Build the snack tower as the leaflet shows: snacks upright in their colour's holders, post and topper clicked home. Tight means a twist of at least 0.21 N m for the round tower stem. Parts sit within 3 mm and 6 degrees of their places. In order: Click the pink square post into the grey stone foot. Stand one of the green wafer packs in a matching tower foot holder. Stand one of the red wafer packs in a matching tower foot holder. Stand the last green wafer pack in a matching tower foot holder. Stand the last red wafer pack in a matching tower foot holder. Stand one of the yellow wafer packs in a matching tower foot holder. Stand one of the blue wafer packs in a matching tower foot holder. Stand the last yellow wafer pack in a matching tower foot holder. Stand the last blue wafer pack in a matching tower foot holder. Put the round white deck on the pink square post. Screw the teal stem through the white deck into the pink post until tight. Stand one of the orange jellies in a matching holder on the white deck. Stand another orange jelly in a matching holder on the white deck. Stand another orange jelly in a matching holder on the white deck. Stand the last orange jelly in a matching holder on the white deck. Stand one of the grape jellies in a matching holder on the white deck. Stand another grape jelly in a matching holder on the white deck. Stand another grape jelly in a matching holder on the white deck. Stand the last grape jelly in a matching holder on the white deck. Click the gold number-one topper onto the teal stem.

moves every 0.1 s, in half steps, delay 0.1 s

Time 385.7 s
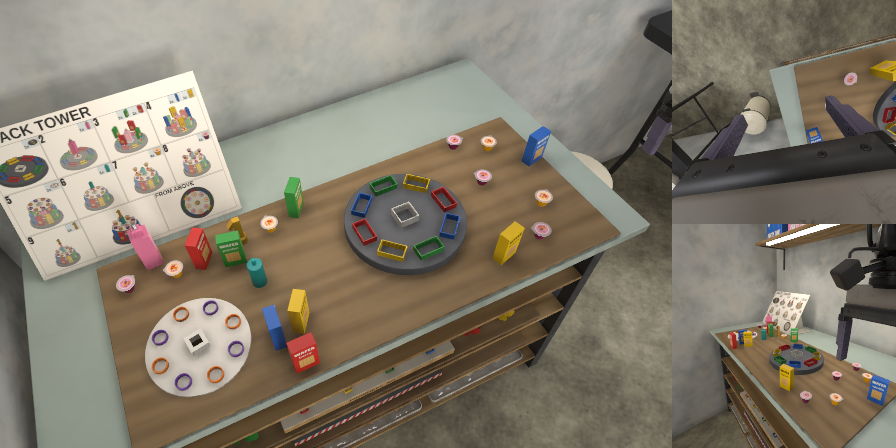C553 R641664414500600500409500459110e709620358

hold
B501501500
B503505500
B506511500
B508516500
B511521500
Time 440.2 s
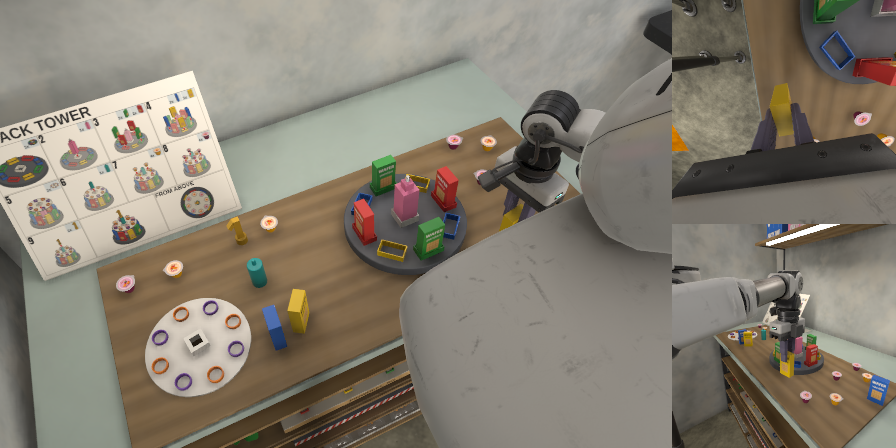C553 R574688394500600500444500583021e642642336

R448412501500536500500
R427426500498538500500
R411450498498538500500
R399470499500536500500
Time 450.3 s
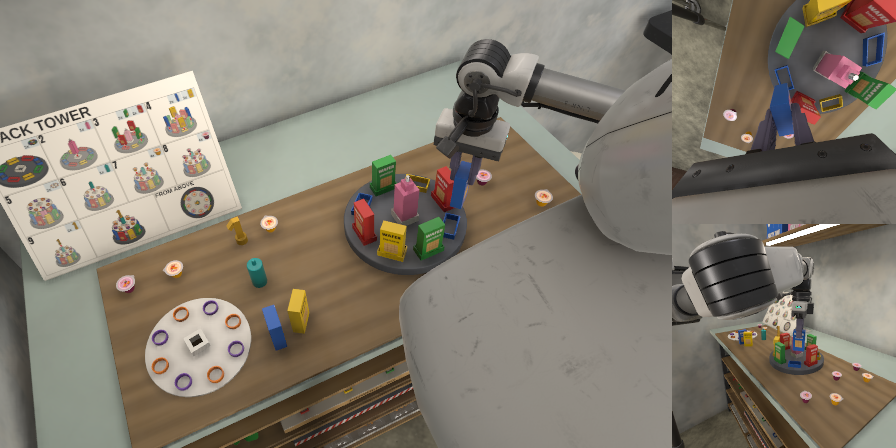C553 R551681409501600500408501540021e628630364

R493556493500490500500
R497534496500494500500
R500514498
R500504500
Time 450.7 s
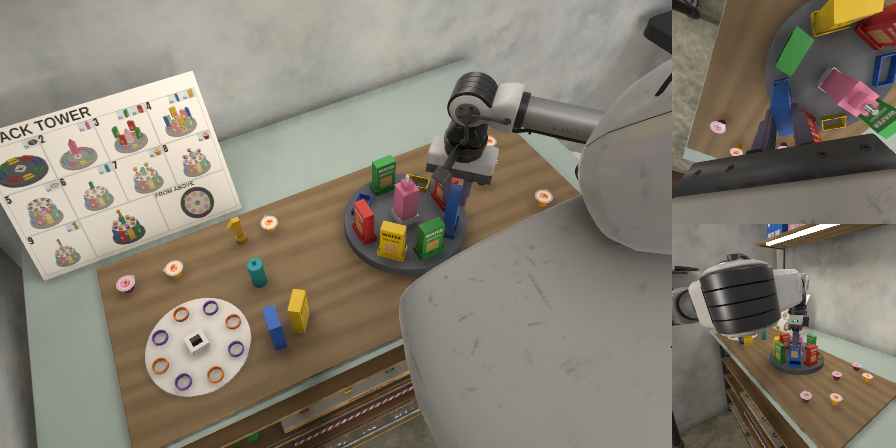C553 R549692408500600500406500534021e628636366

hold
hold
R500504502
R502510502
R502516502
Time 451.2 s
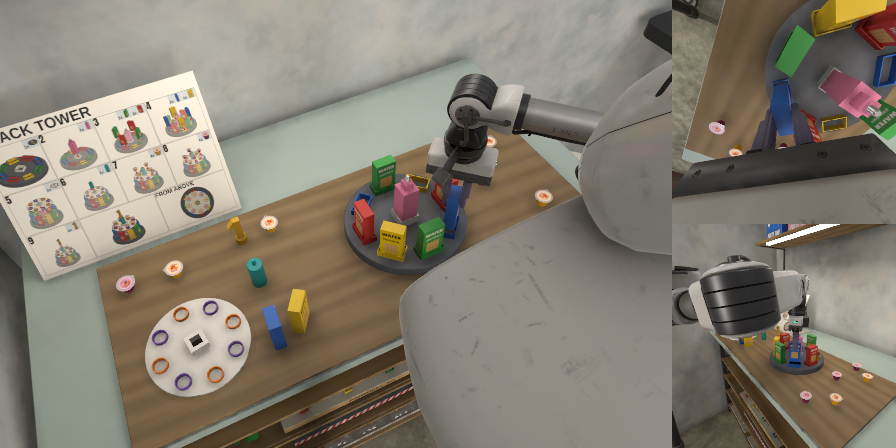C553 R549693408500600500406500534021e628636366

R500520500
R500520500
R500516500
R500510500
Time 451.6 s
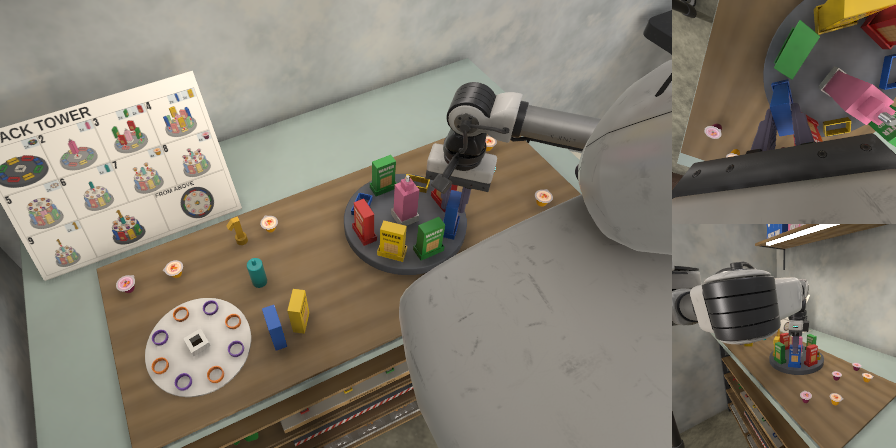C553 R549697408500600500406500534021e629638366

R500506500500500500513
hold
hold
hold
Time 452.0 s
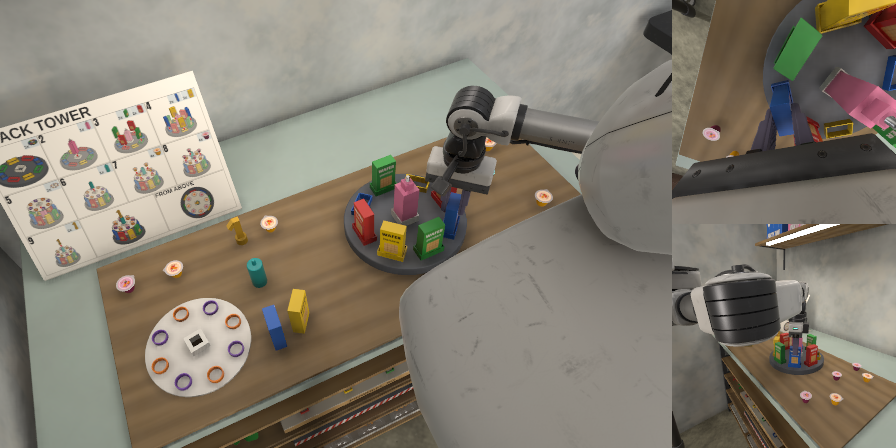C553 R549698408500600500406500534022e629639366

hold
hold
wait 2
R500486500
R500466500
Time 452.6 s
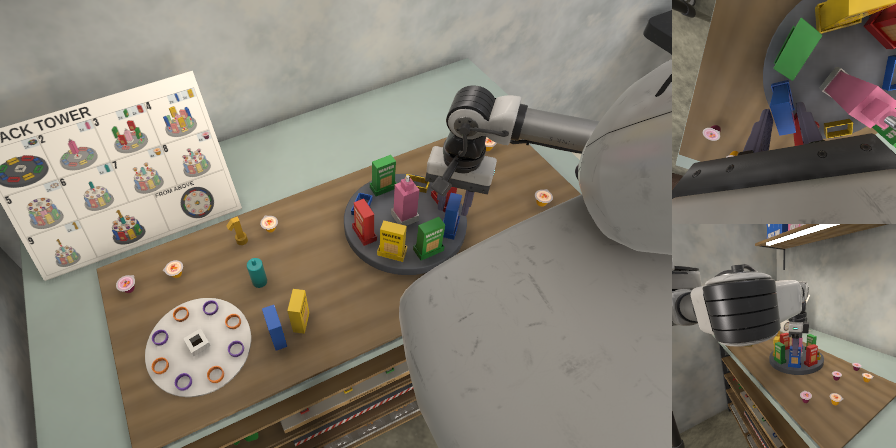C553 R549698408500600500406500534034e629639366

R496440499
R489422491500498500500
R465430476500496500500
R441452464500494500500
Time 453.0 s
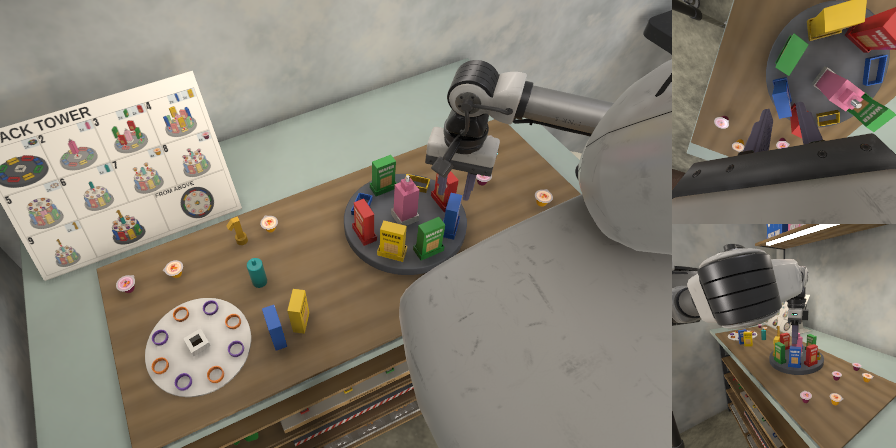C553 R547684407500600501406500534034e628633366

R425484453498494500500
R418510448498494500500
R416520447500494500500
R416520445500494500500
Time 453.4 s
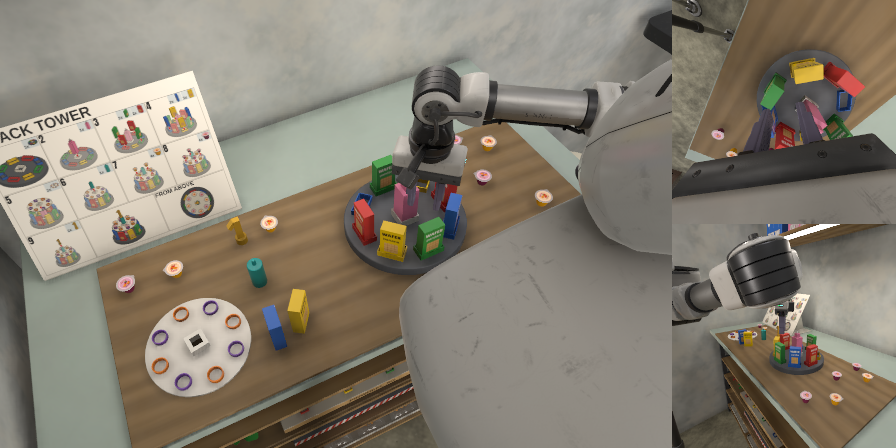C553 R531682397500600500404500529034e620628374

R416520445500494500500
R416520447
R416520447498496502500
R416520447498494502500
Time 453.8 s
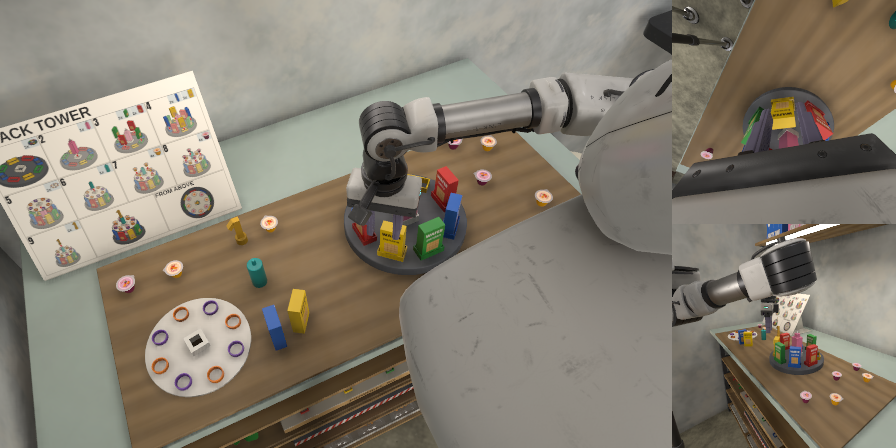C553 R512686385501600500403500526034e604624387

R416520447500494500500
R414520447500494500500
R414520447500494502500
R418518448500494502500
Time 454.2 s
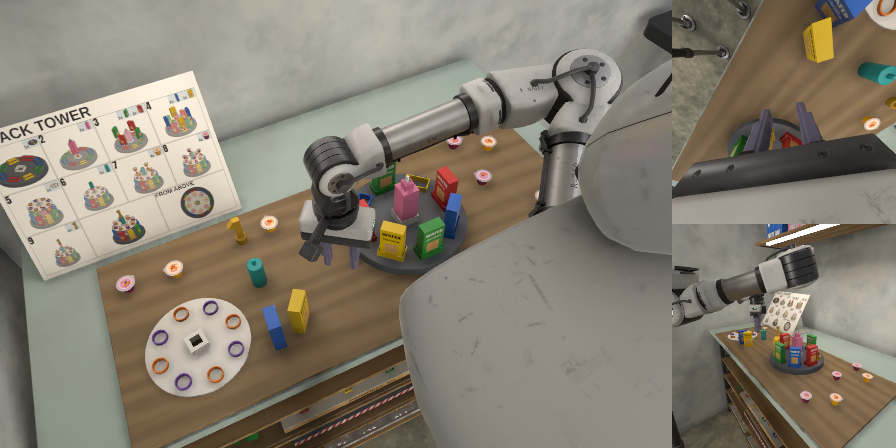C553 R493690373501600500402501521034e582623398

R425516453500494502500
R436514460
R454510470500498500500
R473506481500498500500
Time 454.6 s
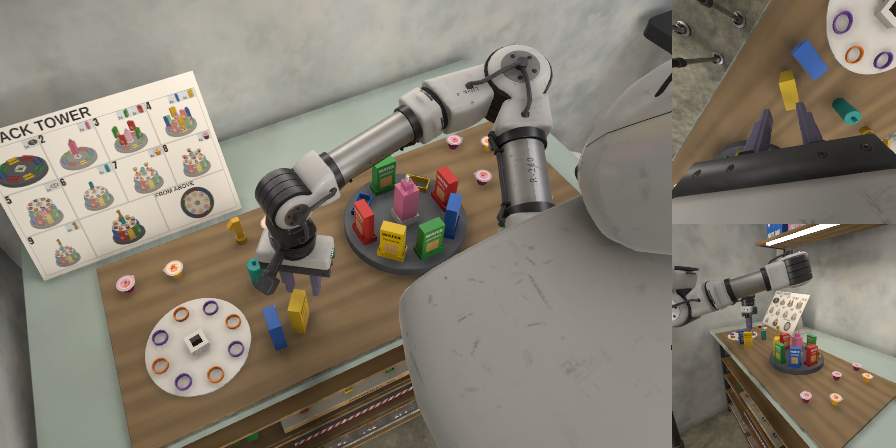C553 R478694363500600500402500518034e560623402

R489502493
R498500498
hold
hold
R500512500
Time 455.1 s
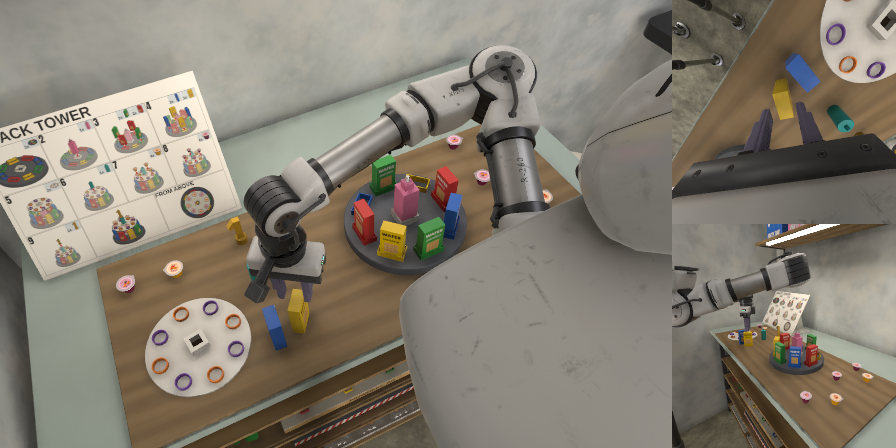C553 R476694362500600500402500517034e555623402

R500524500
R500534500
R500538500
R500530500
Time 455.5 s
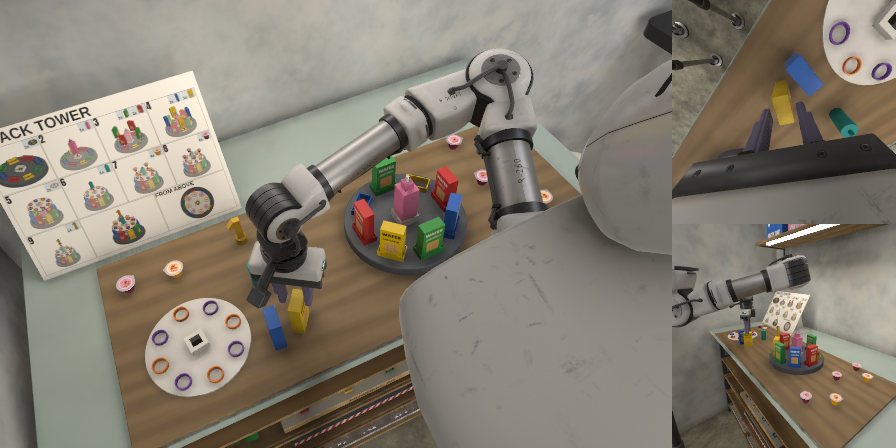C553 R476699362500600500401500517034e554625403

R500518500
R500508500
hold
hold
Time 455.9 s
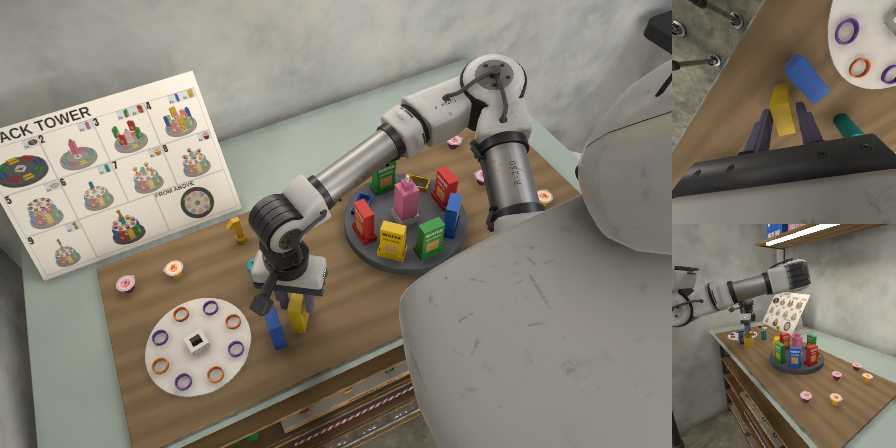C553 R476704361500600500401500517034e553627404

R500500500500500500484
hold
hold
hold
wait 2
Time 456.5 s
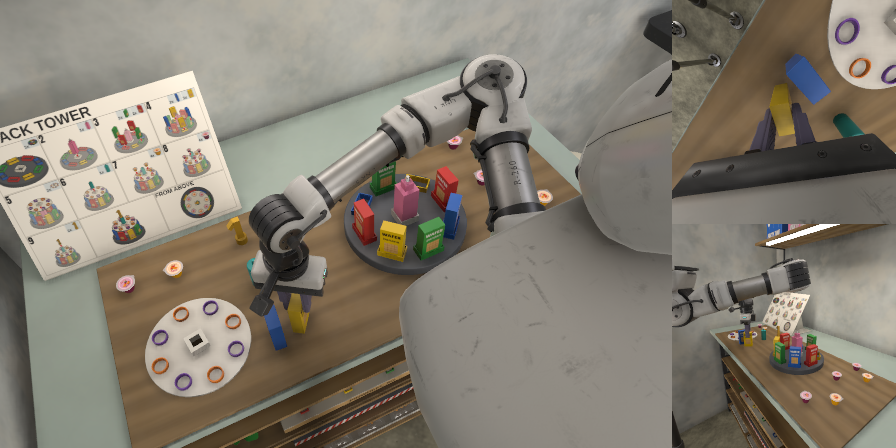C553 R476704361500600500401500517022e553627404

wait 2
R500484500500502500495
R503466504500506500500
R510442513500516500500
R519426524500528500500
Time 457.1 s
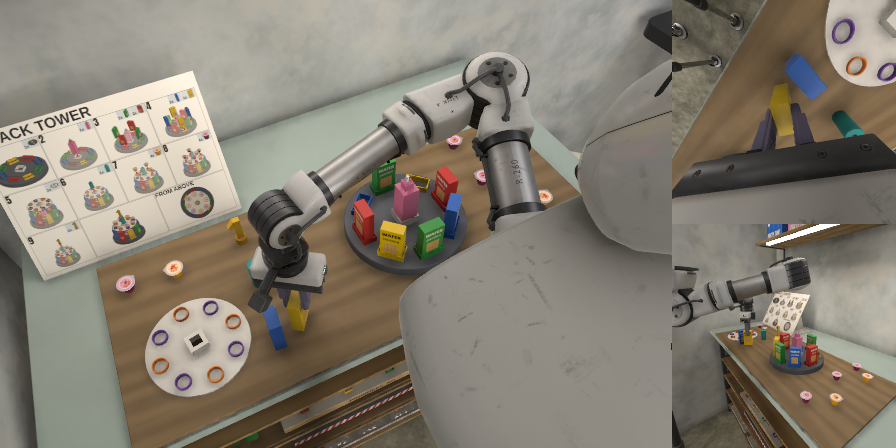C553 R476700362500600500402500519021e554625403

R531424538500536500500
R541432553500538500500e575478484
R551446566500538500500e580516491
R556458573500538500500e582526491
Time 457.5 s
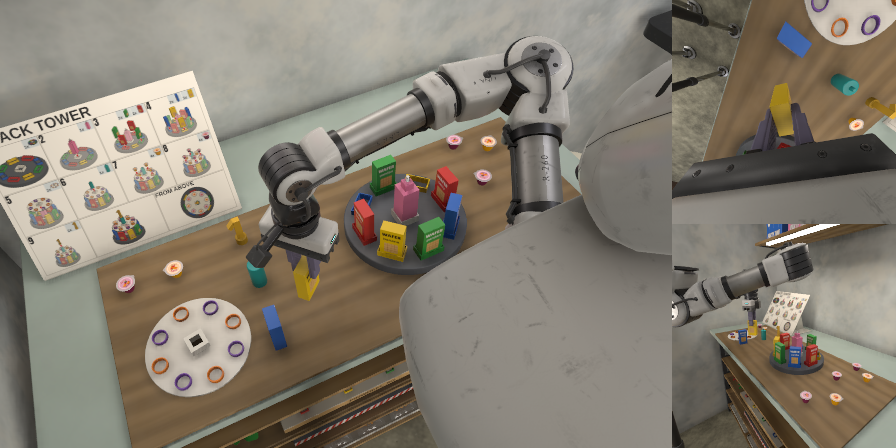C553 R482684370500600500410499543021e567618400

R558466575500538498500e578506481
R560470575500538498500
R559470577500538500500
R559470577500538500500
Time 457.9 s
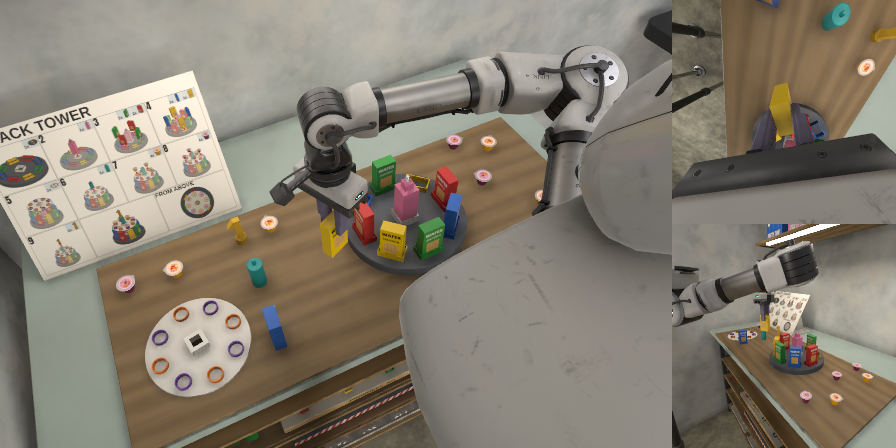C553 R495676386500600500426500567021e585621396

R559470577500538498500
R559470577502538498500
R559470577502540500500
R561470577502540500500
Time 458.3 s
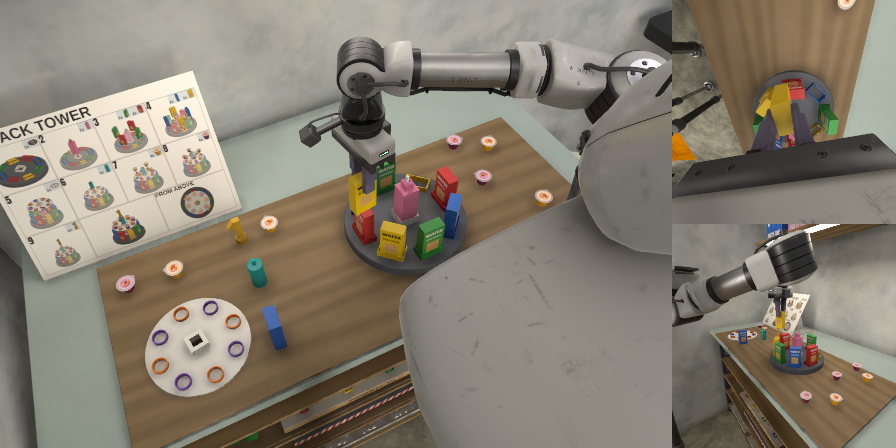C553 R508669403500600500448500586021e597619390

R561470577500538500500
R559472577500538500500
R559482579502538500500
R559498577502538500500
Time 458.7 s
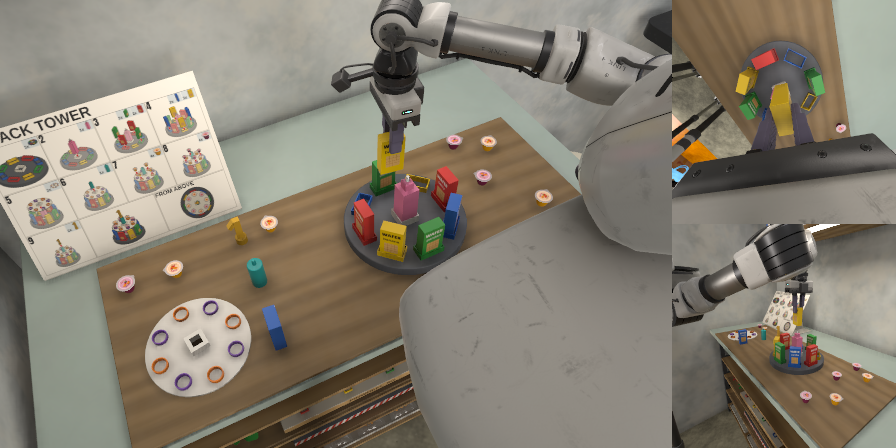C553 R522663420500600499476501597021e603617385

R554528570500538500500
R546558558502538500500
R531582538502538500500
R517592522500538500500
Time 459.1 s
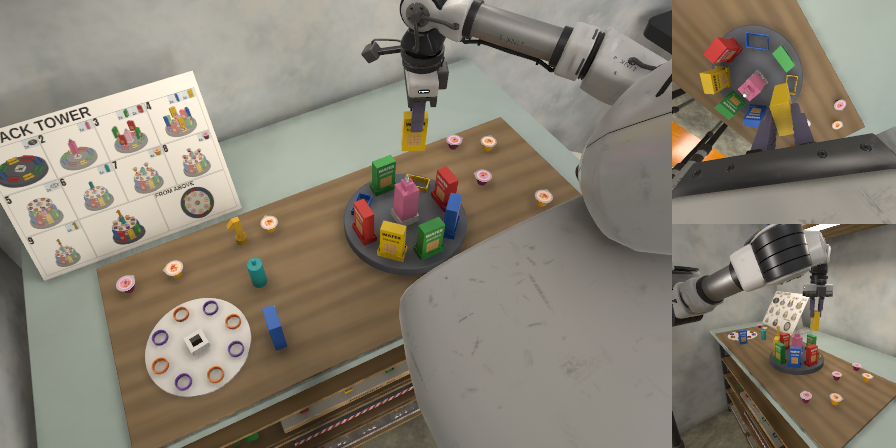C553 R534669435500600500505500600021e607620383

R505588509500534500500
R500578502502528500500
R500556500502520500500
R502534500500510500500
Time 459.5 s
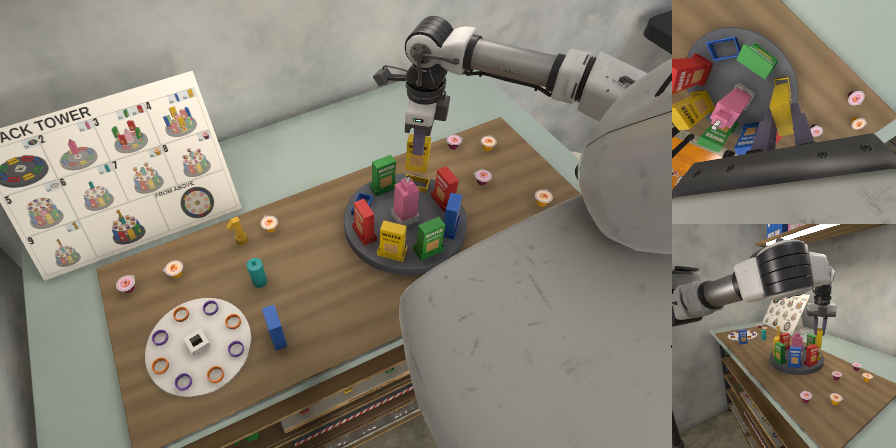C553 R536688438500600500530500595021e608627385

R500514500
hold
hold
hold
